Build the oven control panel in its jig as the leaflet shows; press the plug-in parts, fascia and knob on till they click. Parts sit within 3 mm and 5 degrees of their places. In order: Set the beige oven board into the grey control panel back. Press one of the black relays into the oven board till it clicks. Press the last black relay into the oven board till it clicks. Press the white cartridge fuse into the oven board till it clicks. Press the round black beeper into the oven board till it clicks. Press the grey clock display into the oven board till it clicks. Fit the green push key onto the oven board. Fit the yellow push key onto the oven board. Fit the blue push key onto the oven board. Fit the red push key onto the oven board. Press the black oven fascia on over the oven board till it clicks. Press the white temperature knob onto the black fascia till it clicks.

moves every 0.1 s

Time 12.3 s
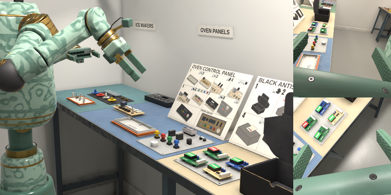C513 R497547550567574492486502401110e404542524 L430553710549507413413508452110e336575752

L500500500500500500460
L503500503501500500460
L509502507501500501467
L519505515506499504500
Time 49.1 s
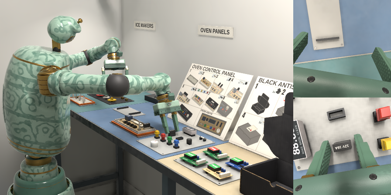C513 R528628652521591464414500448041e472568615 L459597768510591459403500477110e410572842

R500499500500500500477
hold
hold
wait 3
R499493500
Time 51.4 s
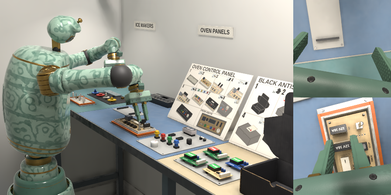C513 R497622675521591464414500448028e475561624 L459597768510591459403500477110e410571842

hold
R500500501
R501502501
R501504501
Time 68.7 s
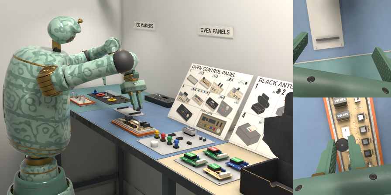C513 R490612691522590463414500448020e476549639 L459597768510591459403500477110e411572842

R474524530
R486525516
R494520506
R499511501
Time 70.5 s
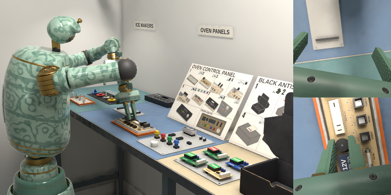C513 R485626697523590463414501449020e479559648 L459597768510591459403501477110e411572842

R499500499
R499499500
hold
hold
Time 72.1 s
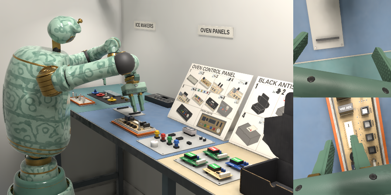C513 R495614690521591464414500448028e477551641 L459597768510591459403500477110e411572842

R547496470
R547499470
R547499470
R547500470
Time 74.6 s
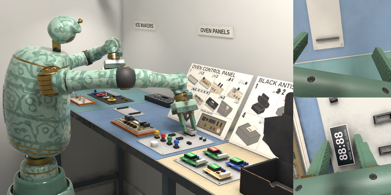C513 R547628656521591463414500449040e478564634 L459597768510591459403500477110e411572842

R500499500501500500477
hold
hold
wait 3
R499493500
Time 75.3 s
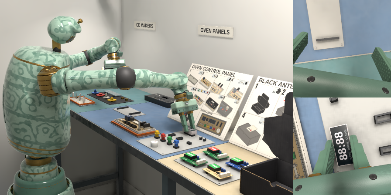C513 R547628656521591464414500449027e478564634 L459597768510591459403500477110e411572842

R499484500
R497470501
R493461503499500500500
R479464510
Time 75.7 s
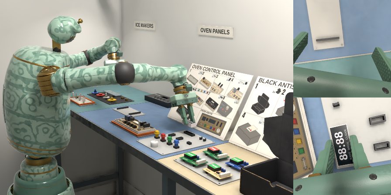C513 R546617657522591464414500449027e477558633 L459597768510591459403500477110e411572842

R463475518
R453488523
R451495524
R450500525500500501500
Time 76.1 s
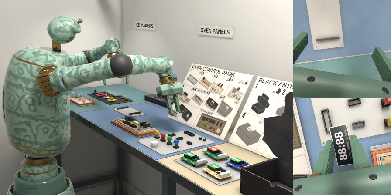C513 R529610666522590464414501448027e475551629 L459597768510591459403500477110e411572842

R450500525
R449501525
R450500525
R450502526500500501500
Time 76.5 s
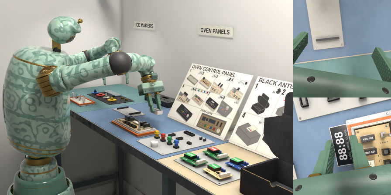C513 R509610677523591464415501448027e474548629 L459597768510591459403500477110e411572842

R451505525
R458515522
R467524517
R481525510
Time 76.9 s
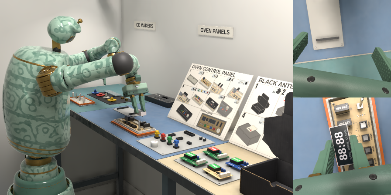C513 R493616686522590464414500448027e476551636 L459597768510591459403500477110e411572842

R493519504
R498510500
hold
hold
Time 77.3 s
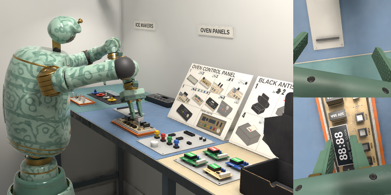C513 R491621687522591464415500448027e477555637 L459597768510591459403500477110e411572842

R500499500
hold
R500501500
R499503500500501500500
R499505500
R500507500
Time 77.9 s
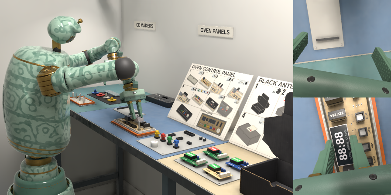C513 R491622687522591464414500449027e478556637 L459597768510591459403500477110e411572842

R500508500
R500509500
R500512499
R500515499
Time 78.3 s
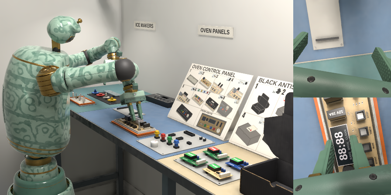C513 R491624687522590464414501449027e478557637 L459597768510591459403501477110e411572842

R500514499
R500510499
R500506499
R500501500
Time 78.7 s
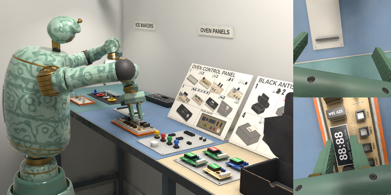C513 R491625687522590463414500449027e478557637 L459597768510591459403500477110e411572842

R499500500
hold
hold
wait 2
R499500500500500501510
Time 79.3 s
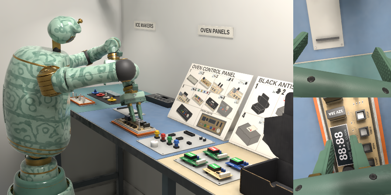C513 R491625687522590463414500449027e478557638 L459597768510591459403500477110e411572843

R499500500500500501508
hold
hold
R500496499
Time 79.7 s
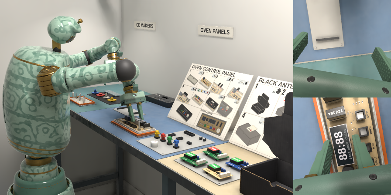C513 R491625687521591463414500449035e478557638 L459597768510591459403500477110e411572842

R500491499
R503482495
R507474487
R513474475
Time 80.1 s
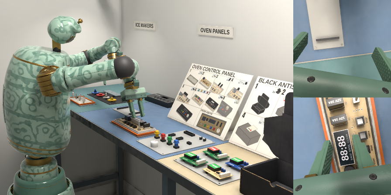C513 R492619684521591464414500449035e477553634 L459597768510591459403500477110e411572842

R519483464
R523493456501500500493
R525498454
R525499454
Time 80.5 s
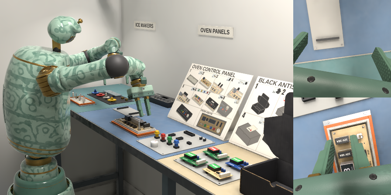C513 R500614670521591465414500449028e471550619 L459597768510591459403500477110e411572843

R525499454
R525499454
R525499454
R525499454500500499500
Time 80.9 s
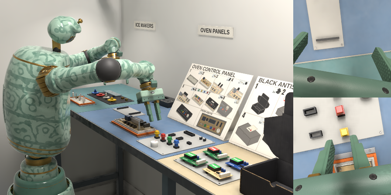C513 R511614648521591465414500449028e464552606 L459597768510591459403500477110e410572843

R525500454e485502479
R524502456
R522504460500500500500
R517508469
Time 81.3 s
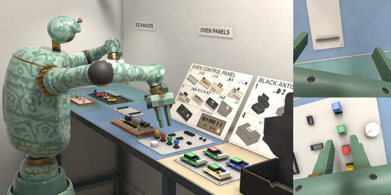C513 R521615630520591465414500449028e459554599 L459597768510591459403500477110e410571842

R510511482
R503510494
hold
R499501501
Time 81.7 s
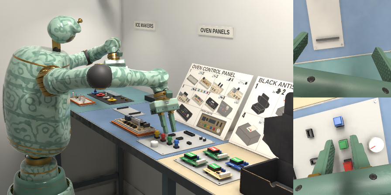C513 R523619625520591465414500449028e458556598 L459597768510591459403500477110e410571842

hold
hold
R500502500
R500505500
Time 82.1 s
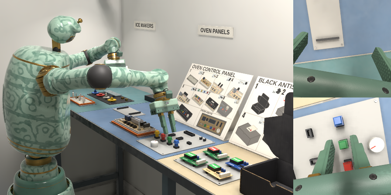C513 R523620625521591465414500449028e459556598 L459597768510591459403500477110e410571842

R500510501
R500513501
R500512501
R500508501
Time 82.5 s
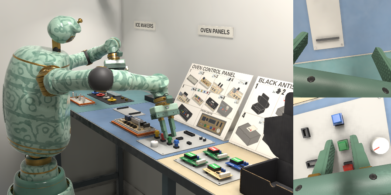C513 R524625625521591465414499449028e459559598 L459597768510591459403500477110e410572842

R500504500
hold
hold
R499499500500499500479
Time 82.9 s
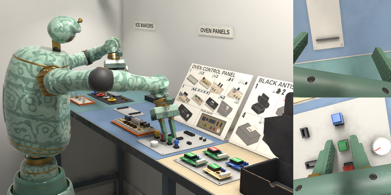C513 R524625625521591465414499449028e460559598 L459597768510591459403500477110e410571842

hold
hold
hold
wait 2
R500492500
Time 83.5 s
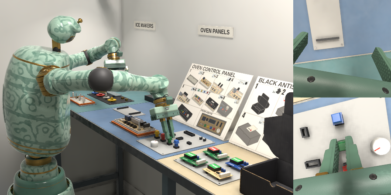C513 R524625625521591465415499448013e459559598 L459597768510591459403500477110e410571842

R500483500
R498468502
R494458506
R484464520
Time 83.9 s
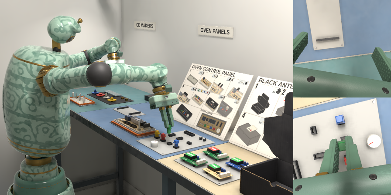C513 R522612627521591465415500448013e458554598 L459597768510591459403500477110e410571842

R474477534
R468489543
R466496545
R465500546e512492519
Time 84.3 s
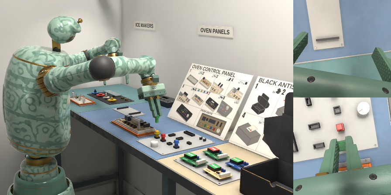C513 R510607645522591465415500448013e460549602 L459597768510591459403500477110e410572842

R464501546e514491524
R465501546
R465500546
R465501547
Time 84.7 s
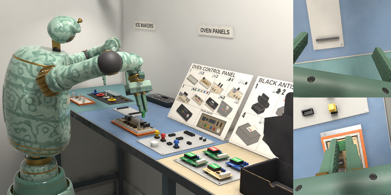C513 R496607664522591465415500448013e466546613 L459597768510591459403500477110e410571842

R465501547
R465502546
R465505545
R469514541
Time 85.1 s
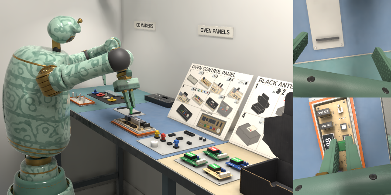C513 R482608683522591465415501448013e473546630 L459597768510591459403500477110e411571842

R475522533
R485524520
R494520508
R498511501
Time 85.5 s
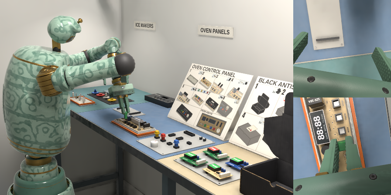C513 R477617690521591465414500448013e477552640 L459597768510591459403500477110e411571842

R499504500
hold
hold
R500501501
R500504501
